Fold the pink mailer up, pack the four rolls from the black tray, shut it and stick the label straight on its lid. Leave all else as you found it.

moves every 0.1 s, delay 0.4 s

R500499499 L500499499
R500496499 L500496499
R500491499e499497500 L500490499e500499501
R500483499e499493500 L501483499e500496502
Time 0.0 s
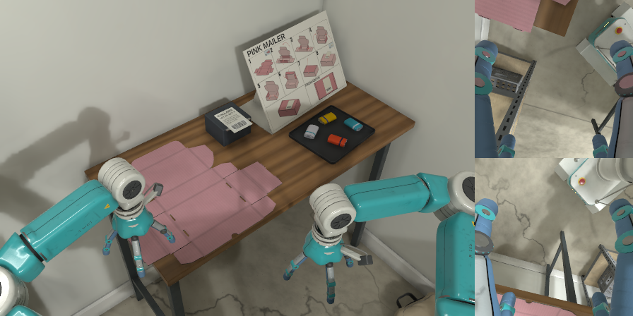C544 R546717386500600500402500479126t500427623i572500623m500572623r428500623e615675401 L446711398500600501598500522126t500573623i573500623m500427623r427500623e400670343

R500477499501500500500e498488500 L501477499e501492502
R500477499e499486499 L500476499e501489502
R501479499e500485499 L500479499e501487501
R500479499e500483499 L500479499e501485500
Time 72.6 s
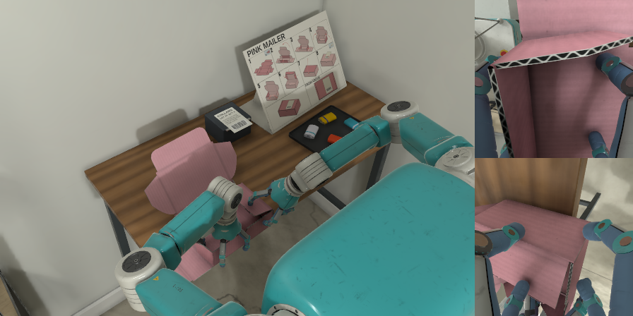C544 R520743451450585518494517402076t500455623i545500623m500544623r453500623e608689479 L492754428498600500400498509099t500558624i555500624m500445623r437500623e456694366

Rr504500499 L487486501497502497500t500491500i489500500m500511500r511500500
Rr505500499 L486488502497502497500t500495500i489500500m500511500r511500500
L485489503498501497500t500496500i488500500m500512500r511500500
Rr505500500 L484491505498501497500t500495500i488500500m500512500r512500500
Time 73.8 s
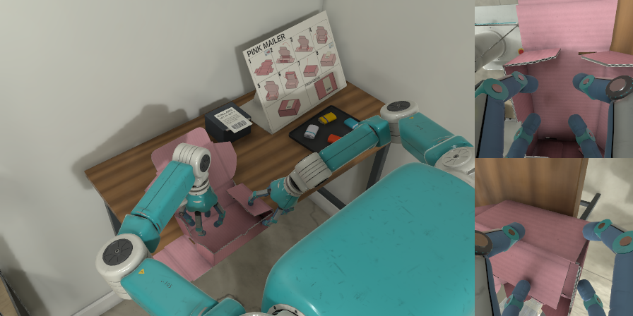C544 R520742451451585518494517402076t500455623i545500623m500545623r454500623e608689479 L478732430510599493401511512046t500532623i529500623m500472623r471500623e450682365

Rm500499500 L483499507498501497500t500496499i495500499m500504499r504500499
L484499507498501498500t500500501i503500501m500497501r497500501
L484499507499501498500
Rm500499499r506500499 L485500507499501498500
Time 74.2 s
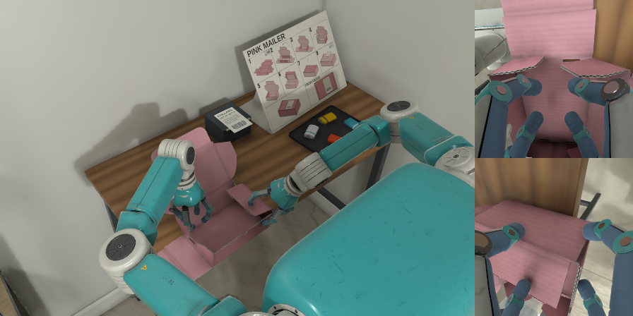C544 R520742451451585518494517402077t500455623i545500623m500545624r455500624e608689479 L471732433513599490402515514036t500526623i523500623m500477622r476500622e452680367

L492508503499501498500
L500516499
L504520497
L505520496e501509499
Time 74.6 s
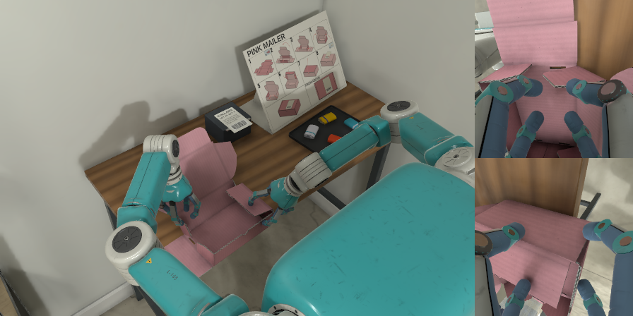C544 R520742451450585518494517402077t500455623i545500623m500545624r455500624e608689479 L464732436517598487403519515036t500525624i524500623m500476623r475500623e454679371

L504518496e500507498
Rr504500500 L503516496
Rm500498500 L503514497
L503512498
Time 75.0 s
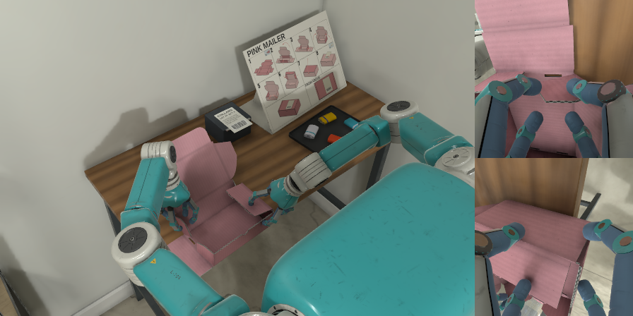C544 R520742451451585518494517402077t500455623i545500623m500545623r456500623e608689479 L464739436518597486403521516037t500526624i525500623m500475623r474500623e456681372

L502507499
L501501499
hold
Rr503500500 Lt500494500i495500500m500504500r504500500
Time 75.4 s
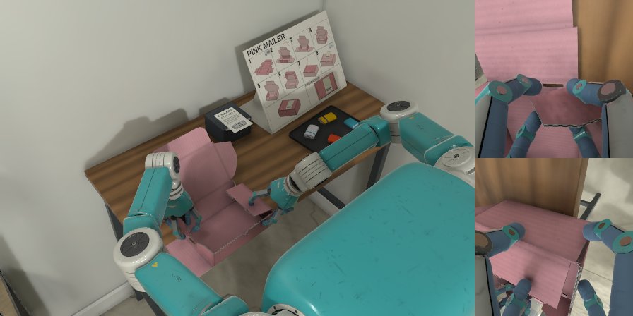C544 R520742451451585518494517402077t500455623i545500623m500545623r456500623e608689479 L465746435518597486403520516037t500526624i525500623m500475623r474500623e457684371

Lm500505500r505500500
Lt500494500i494500500m500505500r505500500
Lt500494500i494500500m500505500r505500500
Lt500494500i494500500m500505500r505500500
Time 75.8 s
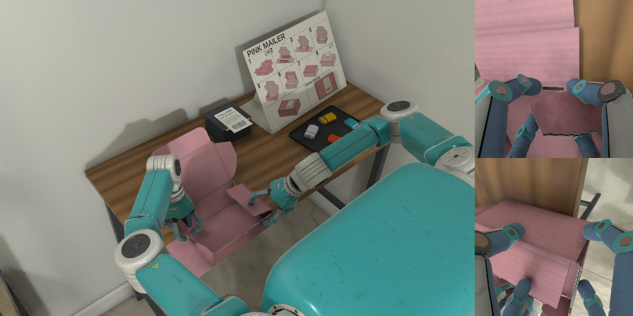C544 R520742451451585518494517402076t500455623i545500623m500545623r456500623e608689479 L465747435518597486403520516037t500525624i525500623m500475623r474500623e457686371

Rm500498501 Lt500494500i494500500m500505500r505500500
Lt500494500i494500500m500505500r505500500
Lt500494500i494500500m500506500r505500500
Rm500498500 Lt500494500i494500500m500506500r506500500
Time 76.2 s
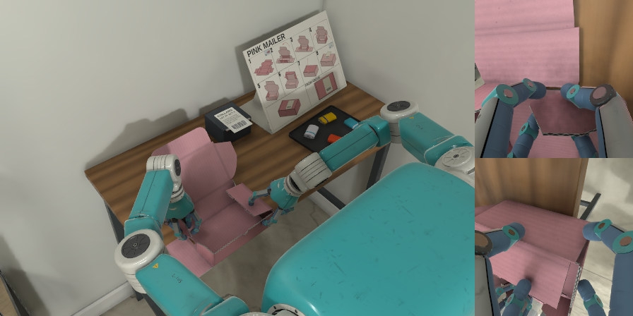C544 R520742451451585518494517402076t500455623i545500623m500545623r456500623e608689479 L465747435518597486403520516023t500517624i519500624m500480623r480500623e457686371

Rr502500500 Lt500493499i494500499m500506499r506500499
Lt500496499i493500499m500506499r506500499
Lt500499499i494500500m500501500r506500500
Lt500496498i497500498m500503498r502500499
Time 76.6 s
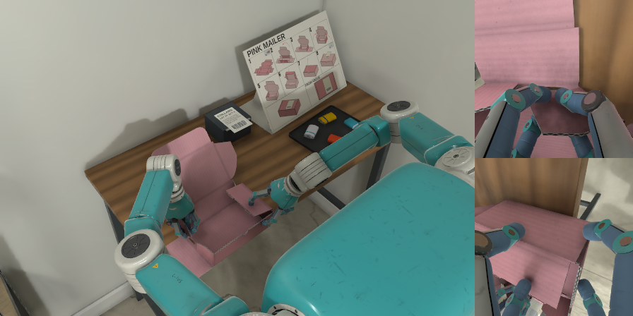C544 R520742451451585518494517402076t500455623i545500623m500545624r456500623e608689479 L465747435518597486403520516010t500510624i512500624m500486624r485500623e457686371

Rm500498499 Lt500485491i483500488m500518489r516500489
Lt500476483i471500475m500531476r529500476
Lt500471476i464500465m500537467r535500467
Lt500472478i466500467m500534469r533500470
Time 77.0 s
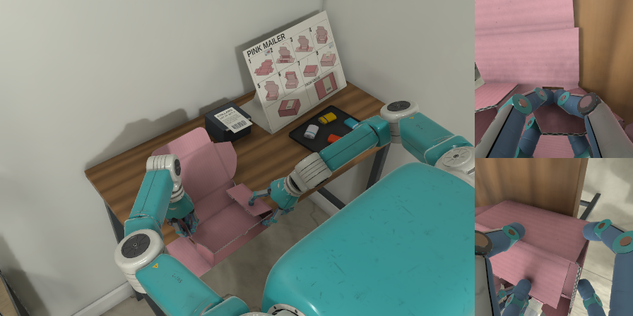C544 R520743451451585518494517402076t500455623i545500623m500545624r456500623e608689479 L465747435518597486403520516007t500509624i508500625m500488624r489500624e457686371

Lt500473478
Rr502500501
hold
Rm500499500
hold
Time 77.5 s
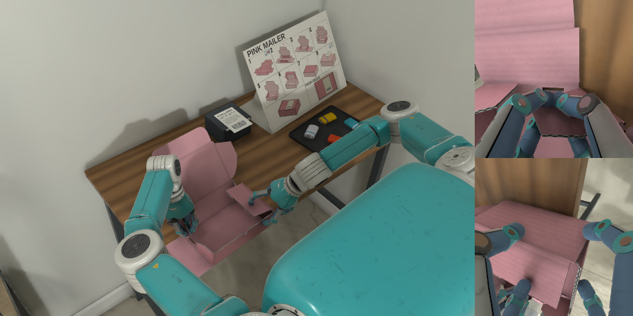C544 R520743451451585518494517402076t500455623i545500623m500545623r456500623e608689479 L465747435518597486403520516001t500506623i506500622m500491622r492500622e457686371

hold
Rr501500500
L501498499
hold
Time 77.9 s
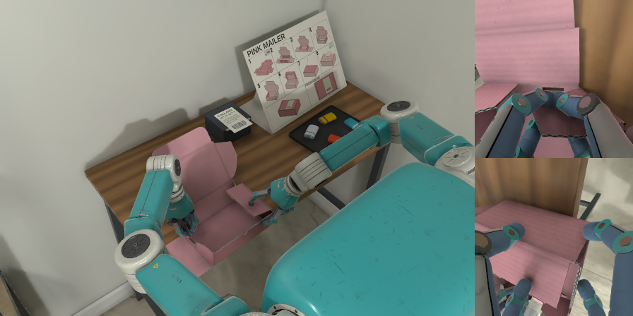C544 R520742451451585518494517402076t500455623i545500623m500544623r456500624e608689479 L465747435518597486403520516001t500506623i506500622m500491622r492500622e457686371

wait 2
L502500497505500505500
Rr501500499 L504501495511500510500
Rm500499501 L505502493513500511500
L505503493513500510500
L505503494513500510500
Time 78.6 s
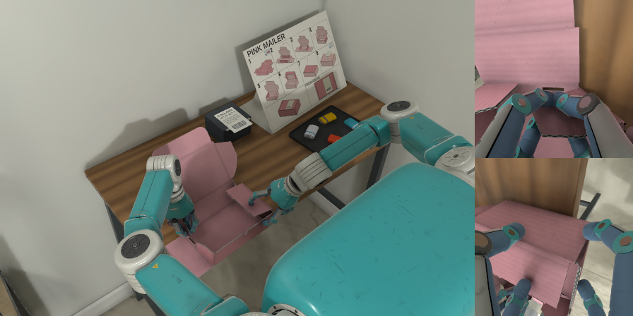C544 R520743451451585518494517402076t500455623i545500623m500545623r456500623e608689479 L465747435517598487403519516001t500506623i506500622m500491622r492500622e457686371

L505503494514500511500
L505504494514501511500
Rr502500501 L505505494513501511500
L505505495513500511500
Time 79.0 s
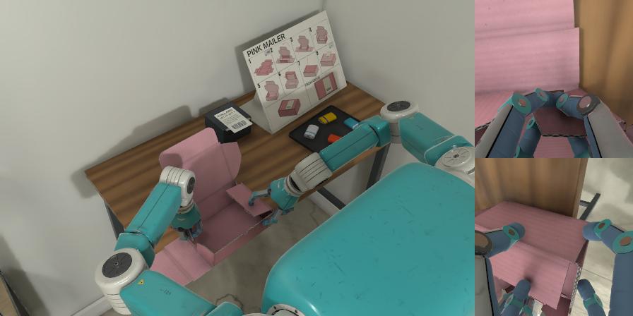C544 R520743451451585518494517402076t500455623i545500623m500545624r455500623e608689479 L467749433502600505402501517001t500506623i506500622m500491622r492500622e450688361

L505505496513500510500
Rm500499499 L504506496513500510500
L504506496512500510500
L503507497508500506500
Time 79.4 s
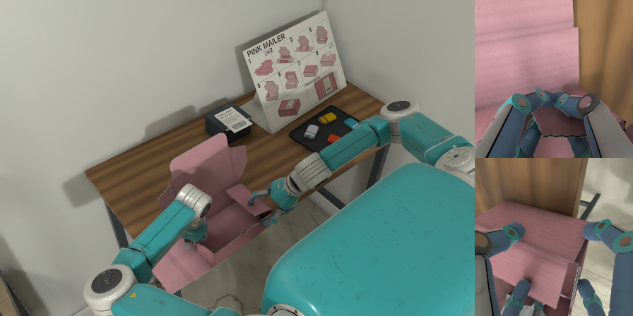C544 R520743451451585518494517402076t500455623i545500623m500545624r455500623e608689479 L468751431485596525403481516001t500506623i506500622m500491622r492500622e445690354

L502509498
L501513498
L501517498
Rm500500501 L500517498498501500500
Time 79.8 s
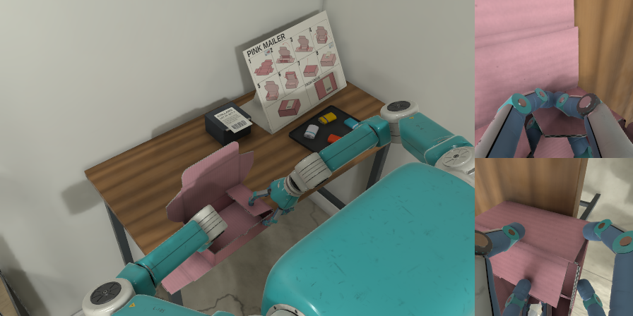C544 R520743451451585518494517402076t500455623i545500623m500544623r455500623e608689479 L469753430472586542407464511001t500506623i506500622m500491622r492500622e445694349

Rm500501500
hold
hold
R497505504498501493500
